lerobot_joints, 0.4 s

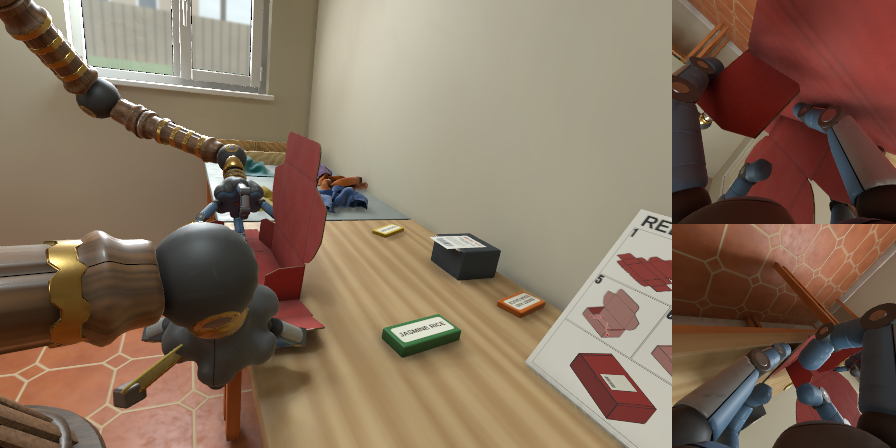R joints 93 50 -108 103 88 -65 -69, 542 -283 34, 14 67 -73, 18 70 69, 16, tips 0 -1 179, 34 0 132, 0 35 132, -34 0 132. L joints 67 50 -106 89 111 -53 -86, 609 102 45, 3 -87 -50, 0 50 -87, 45, tips 0 30 186, 105 1 178, 0 -34 132, -80 2 178. Torso joints 406. Base. Camera 495 -755 380, 35 88 -31, 94 -34 10
{"right_j1.pos": 92.6, "right_j2.pos": 50.2, "right_j3.pos": -108.3, "right_j4.pos": 102.9, "right_j5.pos": 87.6, "right_j6.pos": -65.2, "right_j7.pos": -68.8, "right_grip.pos": 8, "right_thumb_x.pos": 0.0, "right_thumb_y.pos": -0.9, "right_thumb_z.pos": 178.9, "right_index_x.pos": 34.5, "right_index_y.pos": -0.1, "right_index_z.pos": 132.0, "right_middle_x.pos": 0.2, "right_middle_y.pos": 34.6, "right_middle_z.pos": 132.3, "right_ring_x.pos": -34.0, "right_ring_y.pos": 0.2, "right_ring_z.pos": 132.2, "left_j1.pos": 67.1, "left_j2.pos": 50.2, "left_j3.pos": -106.4, "left_j4.pos": 89.1, "left_j5.pos": 111.5, "left_j6.pos": -53.1, "left_j7.pos": -85.6, "left_grip.pos": 23, "left_thumb_x.pos": 0.0, "left_thumb_y.pos": 30.1, "left_thumb_z.pos": 186.0, "left_index_x.pos": 105.0, "left_index_y.pos": 1.5, "left_index_z.pos": 177.8, "left_middle_x.pos": 0.1, "left_middle_y.pos": -34.2, "left_middle_z.pos": 132.2, "left_ring_x.pos": -79.7, "left_ring_y.pos": 2.3, "left_ring_z.pos": 178.3, "t1.pos": 406.1, "forward.pos": 0.0, "left.pos": 0.0, "turn_left.pos": 0.0}

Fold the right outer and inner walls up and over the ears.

{"right_j1.pos": 88.4, "right_j2.pos": 51.6, "right_j3.pos": -103.8, "right_j4.pos": 106.5, "right_j5.pos": 90.6, "right_j6.pos": -68.5, "right_j7.pos": -30.3, "right_grip.pos": 8, "right_thumb_x.pos": 0.0, "right_thumb_y.pos": 0.8, "right_thumb_z.pos": 178.1, "right_index_x.pos": 34.5, "right_index_y.pos": -0.1, "right_index_z.pos": 131.9, "right_middle_x.pos": 0.2, "right_middle_y.pos": 34.6, "right_middle_z.pos": 132.2, "right_ring_x.pos": -34.4, "right_ring_y.pos": 0.4, "right_ring_z.pos": 131.8, "left_j1.pos": 66.8, "left_j2.pos": 50.3, "left_j3.pos": -106.4, "left_j4.pos": 88.9, "left_j5.pos": 111.5, "left_j6.pos": -53.3, "left_j7.pos": -85.2, "left_grip.pos": 27, "left_thumb_x.pos": 0.0, "left_thumb_y.pos": 37.1, "left_thumb_z.pos": 188.2, "left_index_x.pos": 97.7, "left_index_y.pos": -1.2, "left_index_z.pos": 180.0, "left_middle_x.pos": 0.2, "left_middle_y.pos": -34.0, "left_middle_z.pos": 133.0, "left_ring_x.pos": -69.9, "left_ring_y.pos": 3.3, "left_ring_z.pos": 178.5, "t1.pos": 405.4, "forward.pos": 0.0, "left.pos": 0.0, "turn_left.pos": 0.0}
